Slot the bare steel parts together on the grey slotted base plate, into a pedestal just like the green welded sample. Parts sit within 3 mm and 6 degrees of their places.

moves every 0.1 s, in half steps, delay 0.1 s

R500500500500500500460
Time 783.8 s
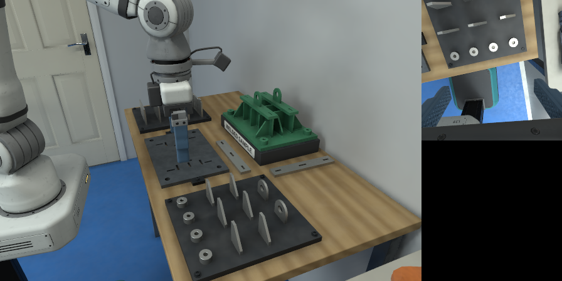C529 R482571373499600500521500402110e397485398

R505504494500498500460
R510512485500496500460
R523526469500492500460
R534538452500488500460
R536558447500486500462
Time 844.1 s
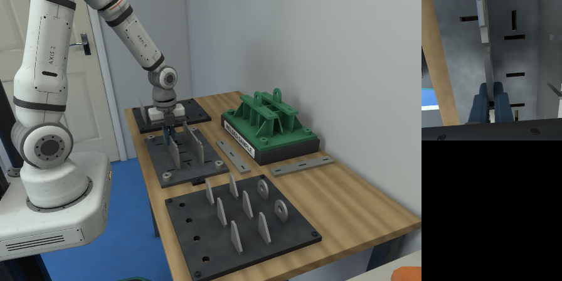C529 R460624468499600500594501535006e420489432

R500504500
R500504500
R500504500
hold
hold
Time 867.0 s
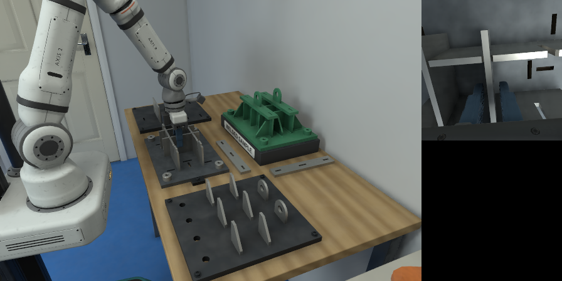C529 R467626471499600500535500406020e425492435

R500496500
R498484499
R498468499
R498448504500498500500
R494436515500492500503
R482444545500474500500
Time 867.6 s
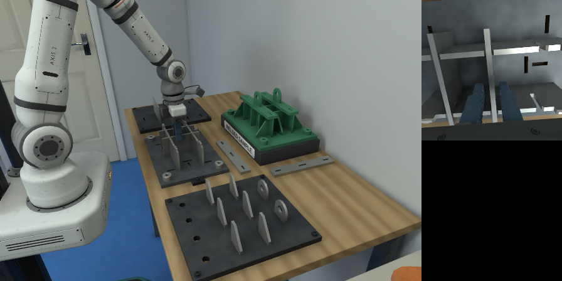C529 R466614473500600500539500408022e419489430

R469460574498456499500
R462476595498446499500
R460486601500442500500
R459492602501438503500
R457496606501436503500
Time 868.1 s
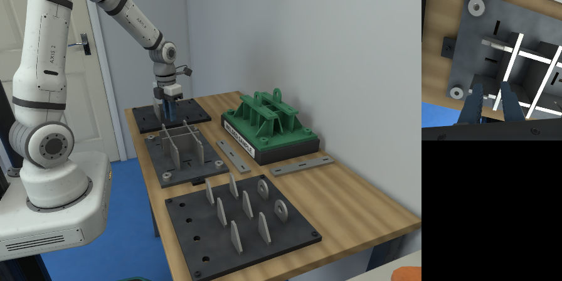C529 R456609497500600499578499438023e416490438

R455498610502436501500
R455498610502436501500
R456498608502436501500
R457502606500436500500
R456504603500438500500
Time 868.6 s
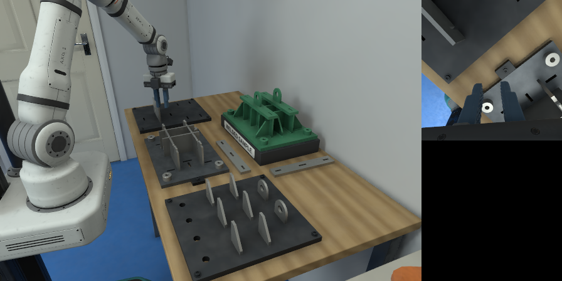C529 R446609522500600499599500485023e415496454

R458504600502442501500
R463506594502446501500
R466510584502450501500
R474516563502462501500
R484516539502476501500
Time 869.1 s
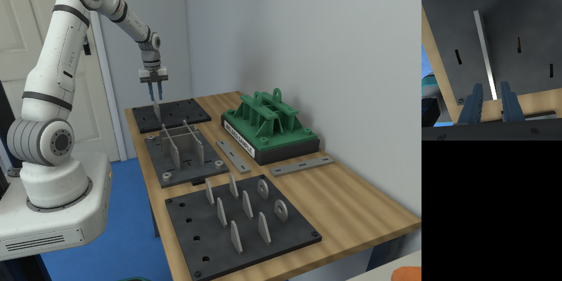C529 R437612545500600499595501532023e413506468

R494510517
hold
hold
R501500498500500500500
R500502500
R500514500
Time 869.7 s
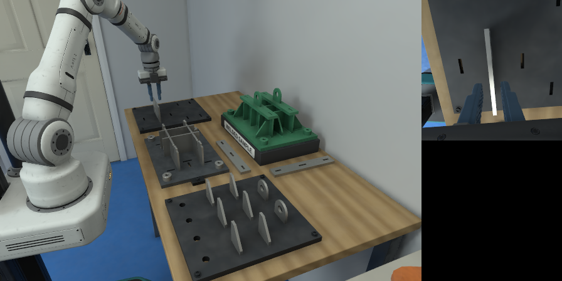C529 R436613547499600499594501535023e413507470

R500528500
R501540498
R500544500
R498542499
R500534500
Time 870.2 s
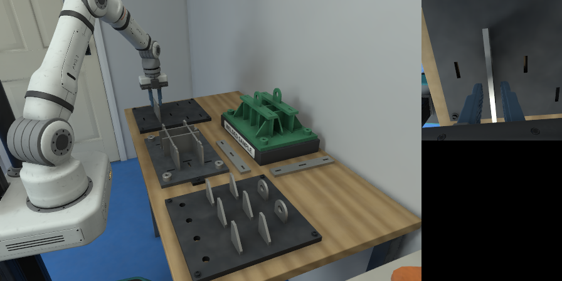C529 R436622547499600499594501535023e414510474

R500518500
hold
hold
R500500500501500498477
hold
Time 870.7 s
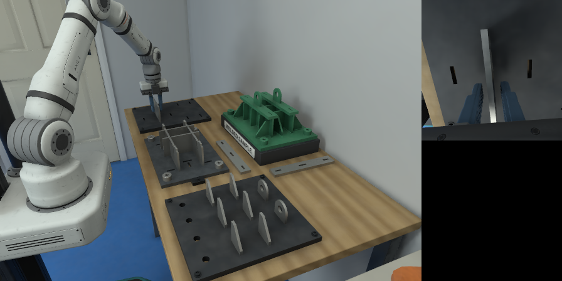C529 R436625547500600500594500535019e414511475

hold
hold
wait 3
R500496500
R500492500
R500486500
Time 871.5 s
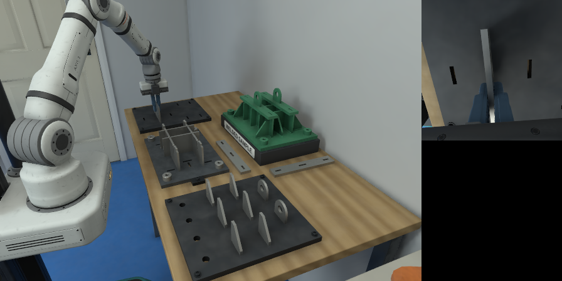C529 R436625547500600499594500535006e414511475

R498482499500500500500
R498480499
R500478500
R500482500
hold
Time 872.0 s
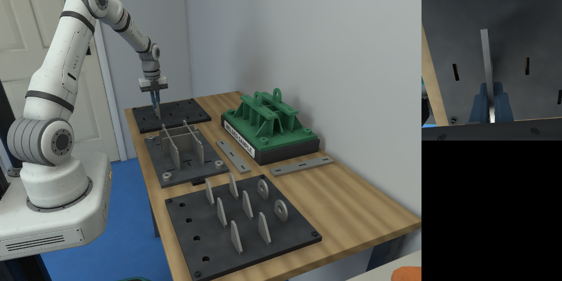C529 R436621547500600499594500535006e414510473

hold
R501494498
R502482496
R503466490500504500500
R509448473500514500500
R518436451500524500500
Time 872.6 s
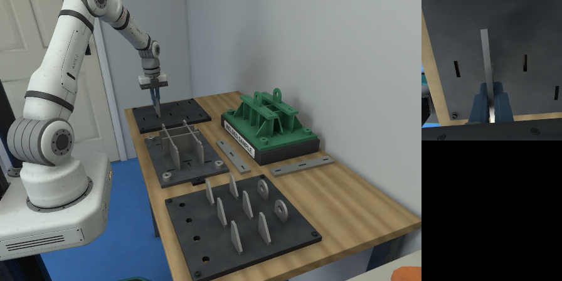C529 R437615544500600499595500531006e413506469

R529440430502534501500
R535452414500542500500
R538466405500548500500
R539474401500550500500
R541480398499550502500
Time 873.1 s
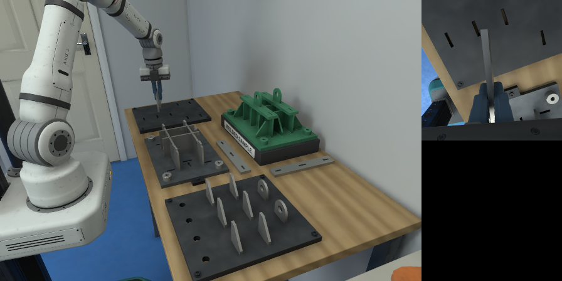C529 R445605525500600500600500498006e413495451

R541486398499552502500
R542490396500554500500
R542492391498554499500
R542492391498552499500
R543494394500552500500
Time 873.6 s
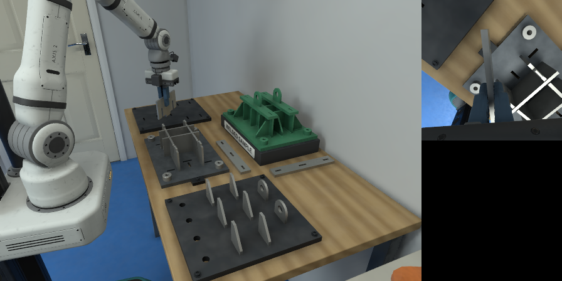C529 R456602496499600500586500449006e413488435

R542494396500552500500
R541496398500550500500
R539500401498550499500
R538504405498548499500
R537508409498544499500
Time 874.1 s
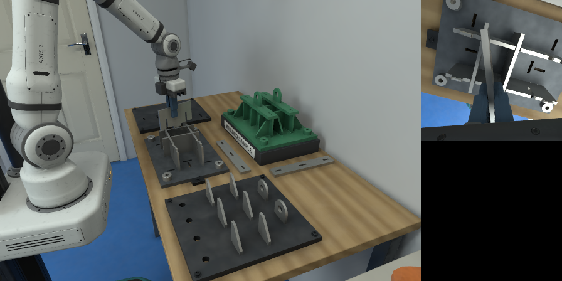C529 R466602470499600500555500417006e411485423

R533512418500540500500
R526518439500530500500
R516520463498518499500
R508514484498508499500
hold
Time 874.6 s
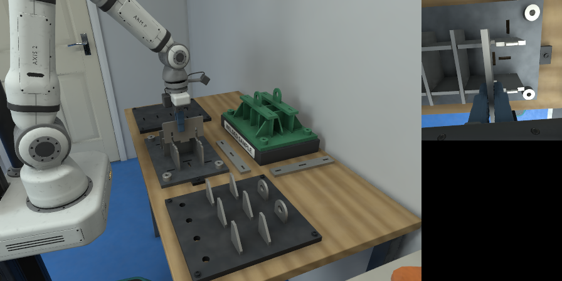C529 R472606457499600500535500406006e414485420

hold
hold
R499500502
R500502500
R500506500
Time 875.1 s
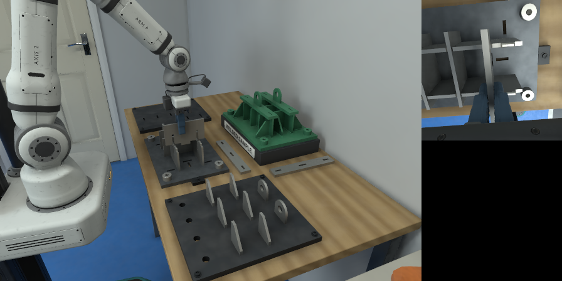C529 R472607457499600500535500406006e414486420

R500510500501500498500
R500516500
R500522500
R500530500
R500536500
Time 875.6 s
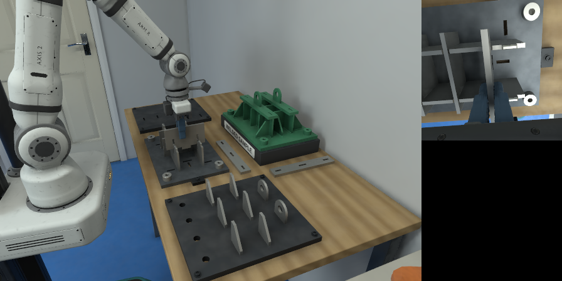C529 R472613457500600500535500406006e418487422

R500538500
R500538500
R498532499
R498524499
R500518500
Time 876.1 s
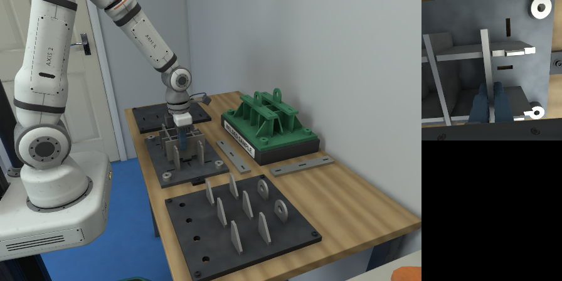C529 R472622456500600500535500406006e424489427

R500516500
R500514500
R500510500
hold
hold
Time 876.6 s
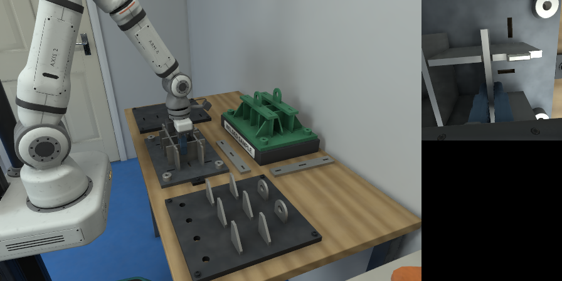C529 R472626457500600500535500406006e427491428

hold
hold
R500504500500500500514
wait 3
R498498499
hold
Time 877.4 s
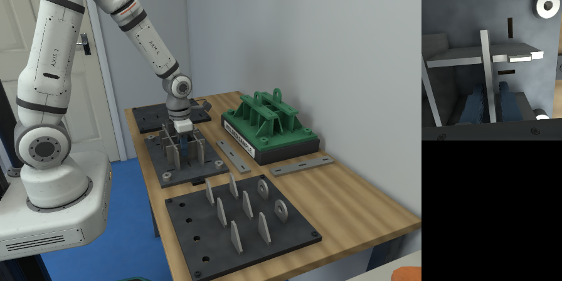C529 R472626457500600500535500406020e427491428

R500492500
R500478500
R500458500
R499442497
R507440481500490500500
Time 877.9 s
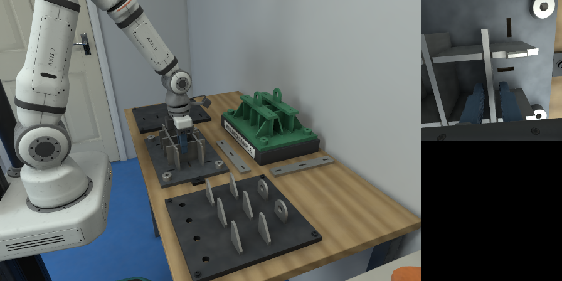C529 R472620457500600500535500406020e422488425

R520452452500476500500
R531468426498464499500
R537482411498456499500
R538490405498452499500
R538494403500452500500
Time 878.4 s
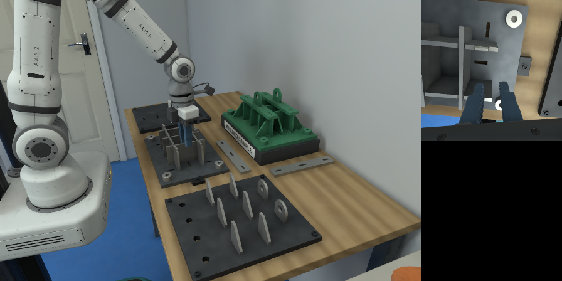C529 R479611439500600500562500422020e417486416

R541498402498450499500
R542500400498450499500
R541502398497448501500
R542502396497448501500
R542502396498448499500
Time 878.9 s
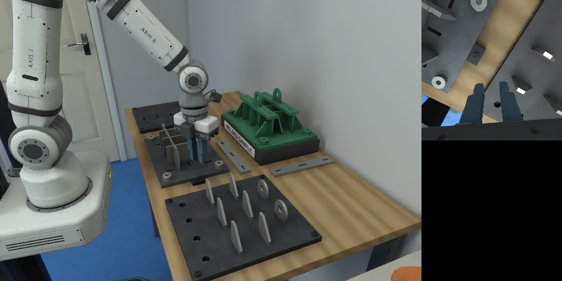C529 R490610413499600501590501456020e423487409

R542504396498448499500
R541504398498450499500
R541504402498450499500
R540506404498452499500
R538508405498452499500
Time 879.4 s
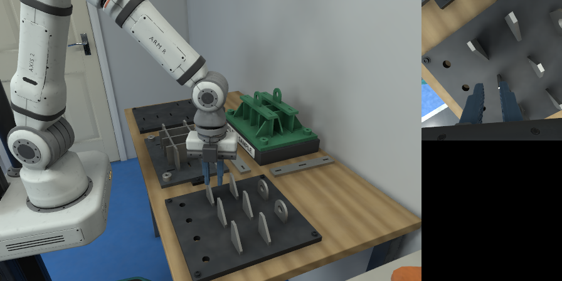C529 R499611390499600501600501495020e432490400

R535510410498454499500
R534512416498458499500
R528514431497466501500
R521516450497476501500
R511514474498486499500
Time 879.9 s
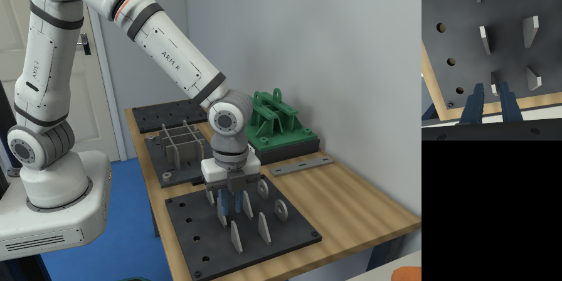C529 R507614370499600501595501531020e441496392

R503508490
hold
hold
hold
R503512499
R503524499
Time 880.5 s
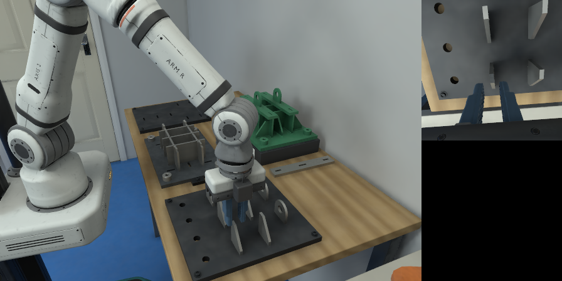C529 R508616368499600500594501534020e442497391

R503538499
R500544500
R500544500
R500534500
R498518499
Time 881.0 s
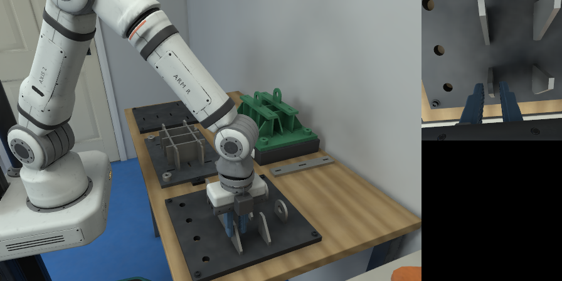C529 R509626368499600500594501534020e448501389

hold
hold
R500500500500500500480
hold
hold
